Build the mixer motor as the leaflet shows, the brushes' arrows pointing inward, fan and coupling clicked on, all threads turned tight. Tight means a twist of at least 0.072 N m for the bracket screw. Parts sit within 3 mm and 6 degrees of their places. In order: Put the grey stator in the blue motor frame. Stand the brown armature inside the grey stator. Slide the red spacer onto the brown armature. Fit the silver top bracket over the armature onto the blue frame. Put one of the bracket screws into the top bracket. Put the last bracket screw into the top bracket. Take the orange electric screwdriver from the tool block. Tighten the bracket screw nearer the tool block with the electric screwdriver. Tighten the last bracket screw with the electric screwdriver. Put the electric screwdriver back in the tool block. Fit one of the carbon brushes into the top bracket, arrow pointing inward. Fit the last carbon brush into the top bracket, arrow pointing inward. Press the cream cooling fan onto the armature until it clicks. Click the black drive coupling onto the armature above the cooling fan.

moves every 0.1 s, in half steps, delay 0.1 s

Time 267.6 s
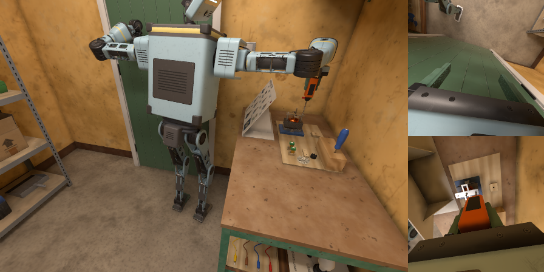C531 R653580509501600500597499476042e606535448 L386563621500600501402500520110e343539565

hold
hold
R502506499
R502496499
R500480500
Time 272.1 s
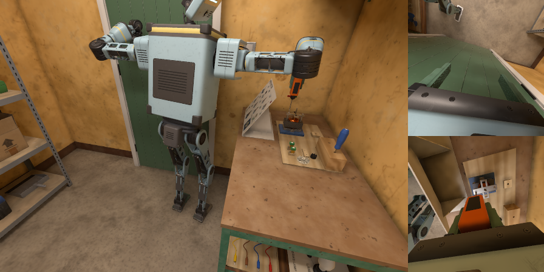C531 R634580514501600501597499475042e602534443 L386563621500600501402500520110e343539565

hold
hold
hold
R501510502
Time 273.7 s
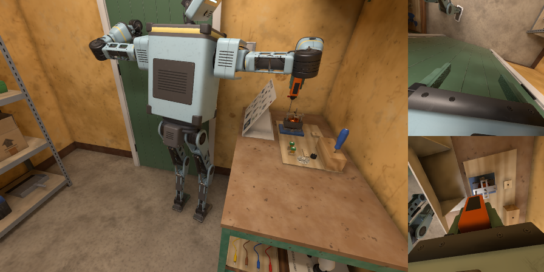C531 R634580514501600501597499477042e602534444 L386563621500600501402500520110e343539565

R502510499
hold
hold
hold
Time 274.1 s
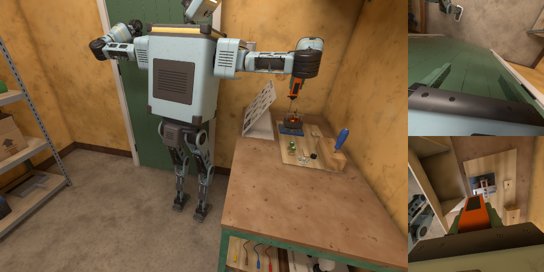C531 R634580514501600501597499476042e602534443 L386563621500600501402500520110e343539565

hold
R500502500
R500494500
R500474500
R502456499
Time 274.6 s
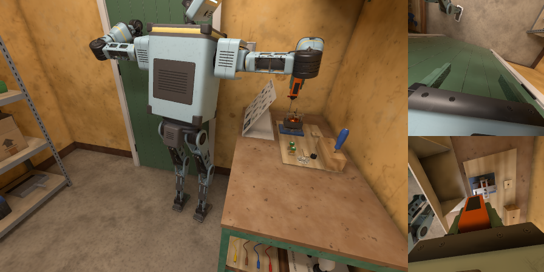C531 R634580514501600501597500476042e602534443 L387562621500600501402500520110e343539565

R504450491
R510468477
R527490447e479502475
R541510419
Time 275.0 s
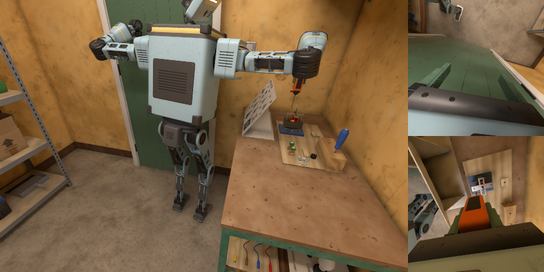C531 R636571510501600502597500475042e602534443 L386562621500600501402500520110e343539565

R548524400
R550532392
R552532391e462504467
R553532393
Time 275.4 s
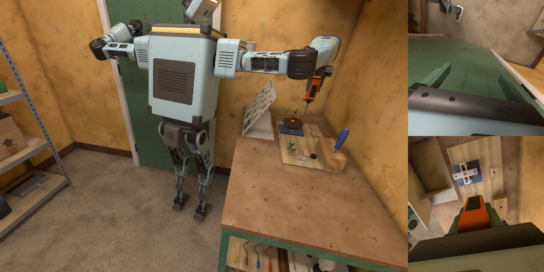C531 R647577488500600502597500475042e593533434 L386562621500600501402500520110e343539565

R554532393
R552532391
R549530396e495506495
R545528405e502510501
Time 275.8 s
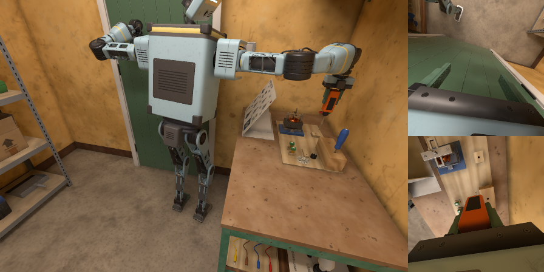C531 R658585464500600502597501475042e588533430 L386562621500600501402500520110e343539565

R534522433e505508505
R521514461
R510504483
hold
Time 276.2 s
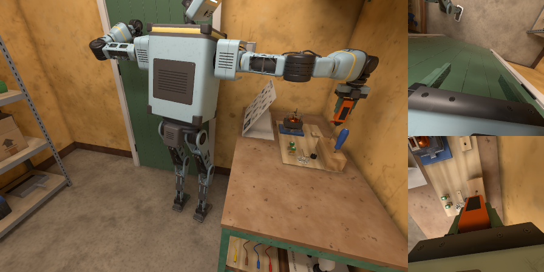C531 R665590450500600502597500475042e589535431 L386562621500600501402500520110e343539565

R501498502
hold
hold
hold
R499506502
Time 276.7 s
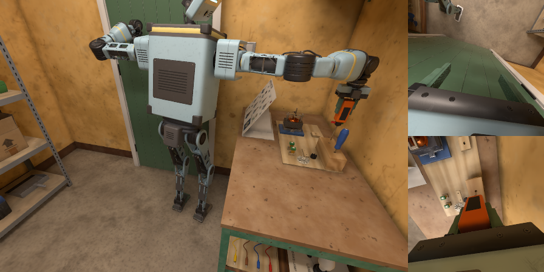C531 R665590450500600502597500475042e589535431 L386562621500600501402500520110e343539565

R501514502498500501500
R501516502
R500518500
R498518501
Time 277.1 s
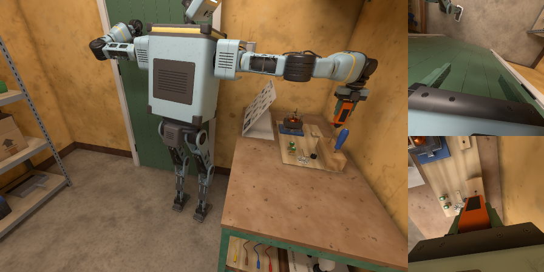C531 R665593451500600501597500475042e590536431 L386562621500600501402500520110e343539565

R500516500
R500508500
hold
hold
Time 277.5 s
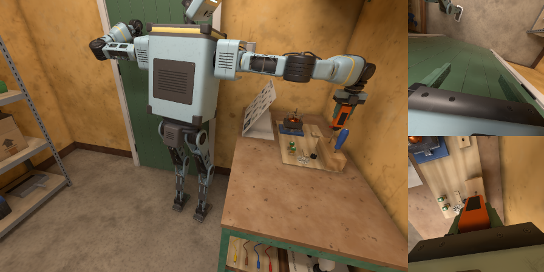C531 R665596451500600501597500475042e590536431 L386562621500600501402500520110e343539565

R498516501
R498536501
R500544500
R500540500e502516501
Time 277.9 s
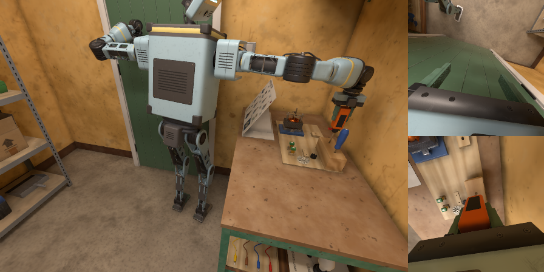C531 R665600451500600501597500475042e590537431 L386562621500600501402500520110e343539565

R500532500
R500522500
R498514501
R498508501
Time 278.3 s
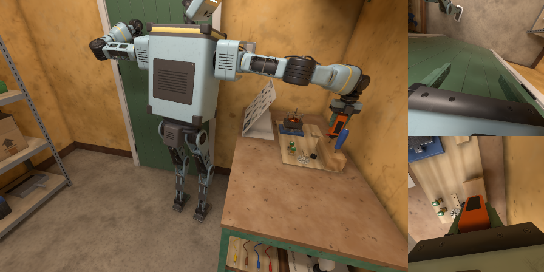C531 R665608451500600501597500475042e591539432 L386562621500600501402500520110e343539565

hold
hold
hold
R500500500500500500514
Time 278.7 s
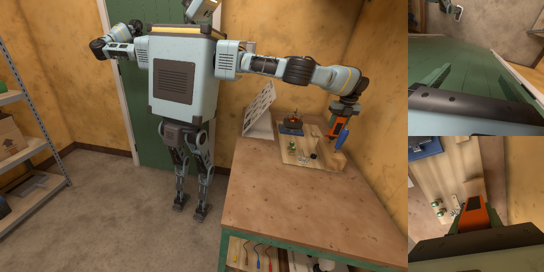C531 R665610451500600501597500475042e591539432 L386562621500600501402500520110e343539565

hold
hold
hold
R500498500
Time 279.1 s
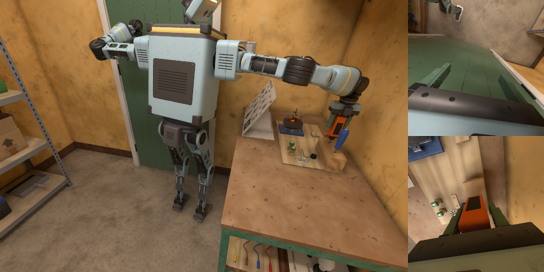C531 R665610451500600501597500475056e591539432 L386562621500600501402500520110e343539565

R500486500
R500468500
R500442500
R500420500e493486496
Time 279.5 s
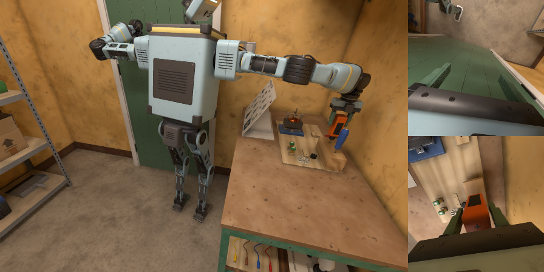C531 R665604451500600501597500475056e591538432 L386562621500600501402500520110e343539565

R496410501500496500500e493486496
R488414503500488500478e490482494
R471434508500470500500e479484485
R451460511498448501500e467490476
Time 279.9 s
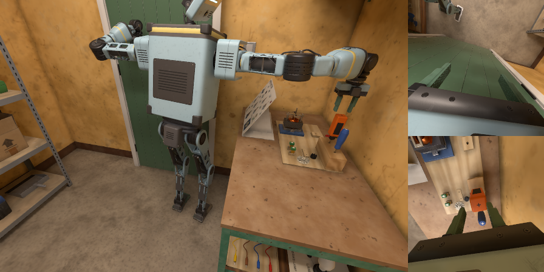C531 R663586451500600501598500482040e589535430 L386562621500600501402500520110e343539565

R433486513498430501500e453496469
R424510516501420502500e446504467
R425538515501422502500e446514469
R432566516500428500500e452520473
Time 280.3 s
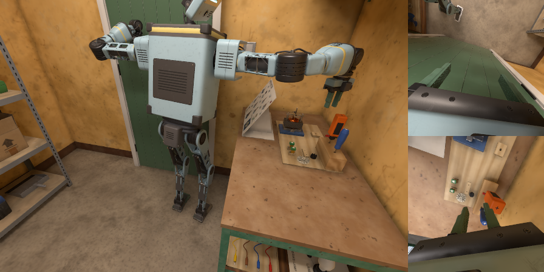C531 R648584454500600500594500535034e579534424 L386562621500600501402500520110e343539565

R438590514501434502500e457524478
R441602513501438502500e462526483
R441606513500438500500e468524488
R441606513502440499500e473522491
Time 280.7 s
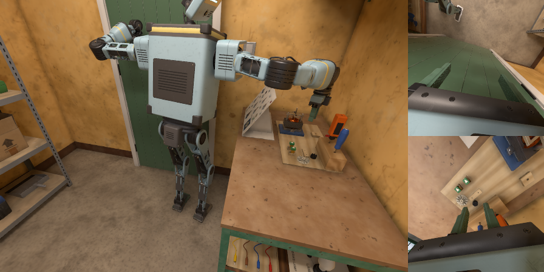C531 R634605457500600499565500576034e569539419 L386563621500600500402500520110e343539565

R447600512502444499500
R455590510500452500500e502492499
R469566506500468500500e516472506
R483540505501482502500e521470509
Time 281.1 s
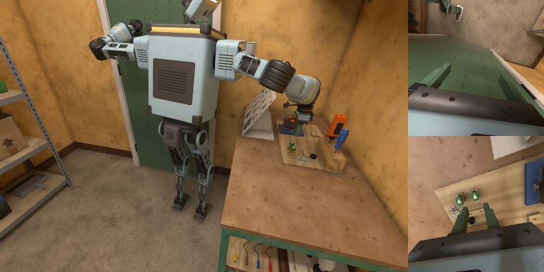C531 R623626460500600500530500595034e566541418 L386562621500600501402500520110e343539565

R492518502e512484505
Re502496501
hold
hold
R502514499
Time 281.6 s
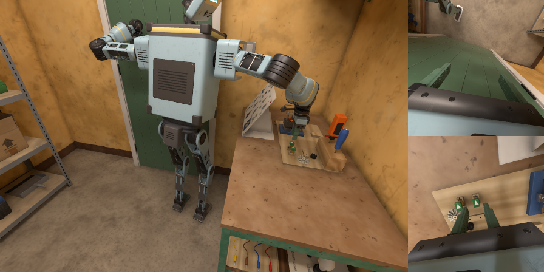C531 R622630460500600500525500597034e568537419 L386562621500600501402500520110e343539565

R502530499
R502542499500498500500
R502544499
R500532500e509518504
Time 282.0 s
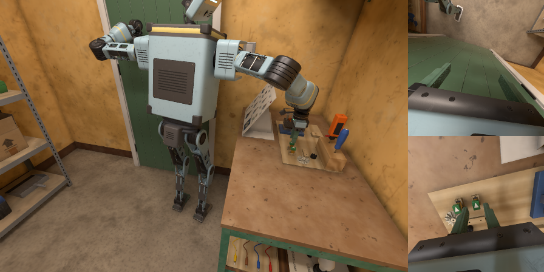C531 R622635460500600500524500597034e571539420 L386562621500600501402500520110e343539565

R500514500
R500504500
hold
hold
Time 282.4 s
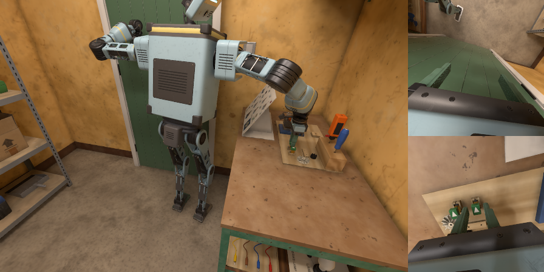C531 R622640460500600500524500597034e572541420 L386562621500600501402500520110e343539565

R500500500500500500466
R500500500
hold
hold
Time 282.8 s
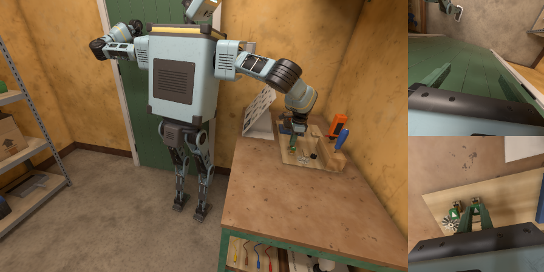C531 R622640460500600500524500597017e572541420 L386562621500600501402500520110e343539565

hold
hold
R500492500
R500484500
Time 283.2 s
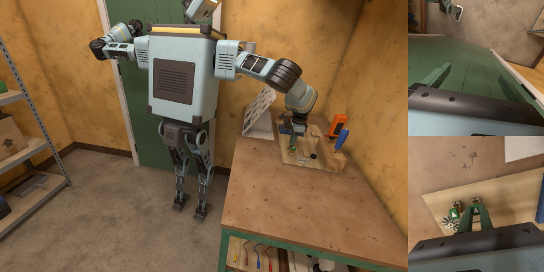C531 R622640460500600500524500597017e572541420 L386562621500600501402500520110e343539565

R500470500
R500458500500502500500
R502452508500508500500e486486495
R509450518500518500500e495492497
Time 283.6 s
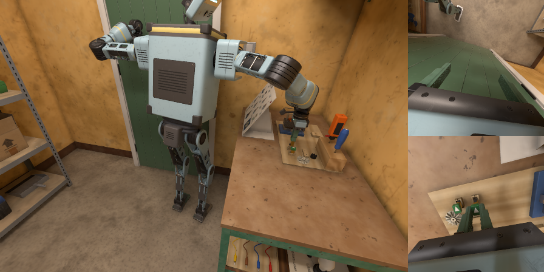C531 R622632460500600500526500597017e570538420 L386562621500600501402500520110e343539565

R519448541500540500500e514496507
R526448561500562500500e535502516
R533446578500576500500e550506524
R537444587500584500500e560508530
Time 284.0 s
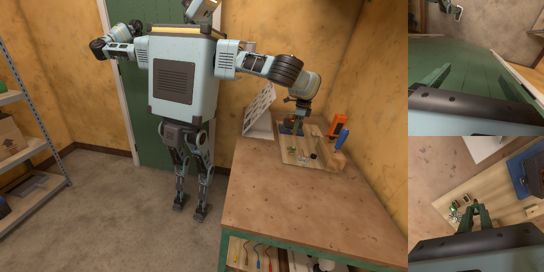C531 R627620471500600500558500581017e573537421 L386562621500600501402500520110e343539565

R537446587501588502500e566510538
R538446589500590500500e567508544
R537450587500588500500e567506549
R537456585500586500500e563506552
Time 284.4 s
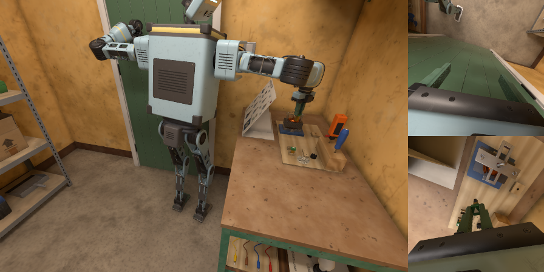C531 R635608491500600500596500528017e587539429 L386562621500600501402500520110e343539565

R531476572500574500500e554506550
R523498556500558500500
R515510533500534500500
R507516513499514498500
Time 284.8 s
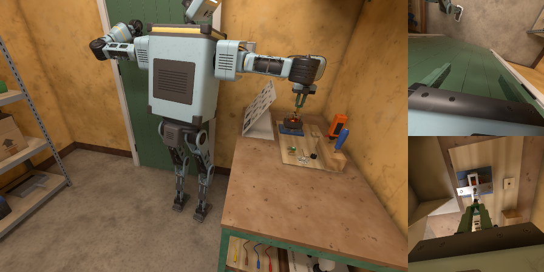C531 R641604505500600500597500478017e599540440 L386562622500600501402500520110e343539565

R502512501
R498504501502500499500
R498500501
hold
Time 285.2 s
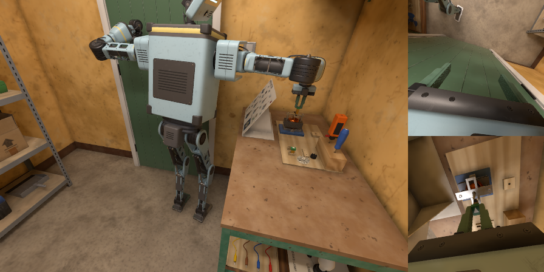C531 R642606506500600500597500474017e601540441 L386562621500600501402500520110e343539565

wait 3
R500506500
R502510501501502502500
R502512501
R500514500
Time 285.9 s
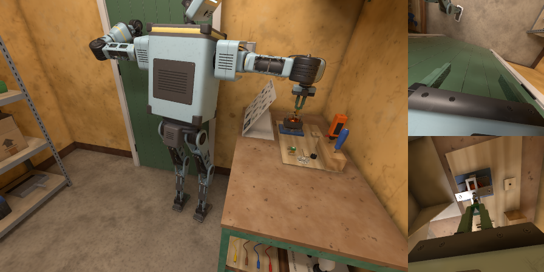C531 R642607506499600501596501474017e601540442 L386562621500600501402500520110e343539565

R499514498
R500510500
R500506500
hold
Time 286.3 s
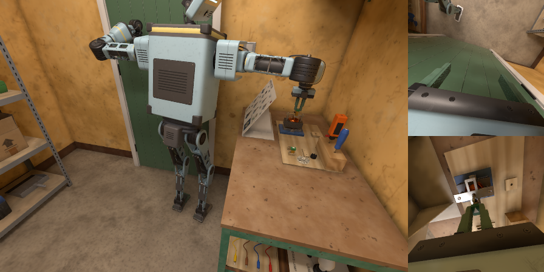C531 R642610506499600500597501474017e601540442 L386562621500600501402500520110e343539565

hold
hold
R500516500
R498532501
R498530501
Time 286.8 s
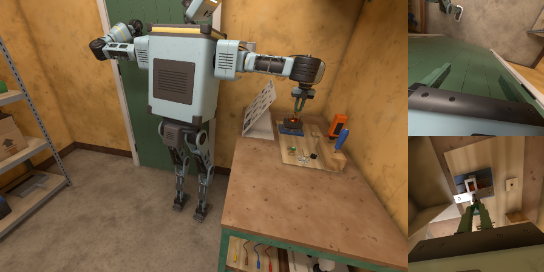C531 R642611506499600501596501474017e602540442 L386562621500600501402500520110e343539565

R500520500
R500514500
R500510500
hold
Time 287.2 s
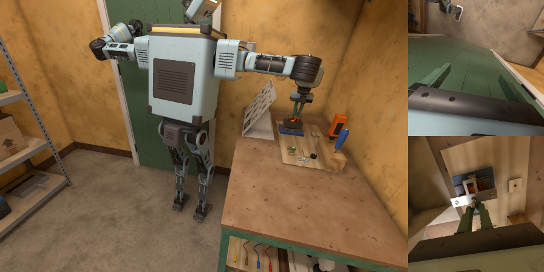C531 R642617506499600500596501474017e602540443 L386562621500600501402500520110e343539565

hold
hold
R500502500500500500514
hold
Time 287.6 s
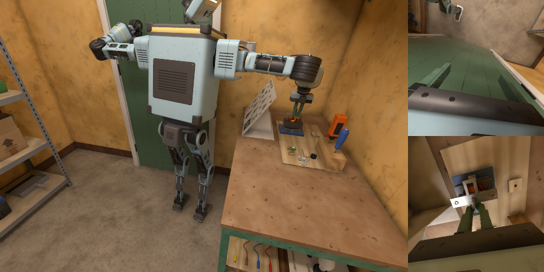C531 R642617506500600500596501474017e602539443 L386562621500600501402500520110e343539565

hold
hold
R499494498
R499482496500504500500
R493476481500516500503e482504478
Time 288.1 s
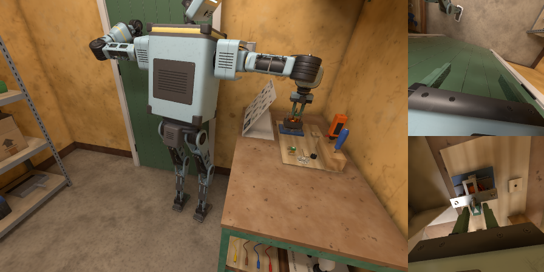C531 R642617506500600500596500474031e602539443 L386562621500600501402500520110e343539565

R482474457500534500500e465502462
R473488429500554500500e446496446
R463512406500570500500e430494438
R458526395500580500500e422492440
